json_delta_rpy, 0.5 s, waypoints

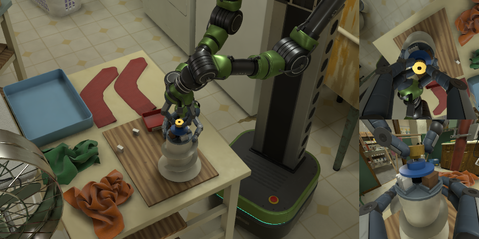R 620 -67 158, 90 41 -17, 42 -91 0, 81, tips 0 -49 145, 12 49 146, -12 49 146. L 626 -64 235, 0 0 -100, 57 -82 -1, 18, tips 0 20 145, 12 -15 146, -12 -14 146. Base. Camera 1493 619 1309, -56 -44 -70, -62 79 0

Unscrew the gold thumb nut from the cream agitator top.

{"right": {"position": {"x": -1.1, "y": -0.1, "z": -4.0}, "rotation": {"roll": -0.2, "pitch": 0.5, "yaw": 0.0}, "grip": 0.52, "thumb": {"thumb_x": 0.0, "thumb_y": 31.7, "thumb_z": -3.5}, "index": {"index_x": 0.0, "index_y": -24.3, "index_z": -2.7}, "middle": {"middle_x": 0.0, "middle_y": -24.3, "middle_z": -2.7}}, "left": {"position": {"x": -0.9, "y": -0.7, "z": -0.4}, "rotation": {"roll": -0.4, "pitch": 0.1, "yaw": -68.1}, "grip": 0.11, "thumb": {"thumb_x": 0.0, "thumb_y": -4.2, "thumb_z": -0.8}, "index": {"index_x": 0.0, "index_y": 3.7, "index_z": -0.8}, "middle": {"middle_x": 0.0, "middle_y": 3.1, "middle_z": -0.9}}}
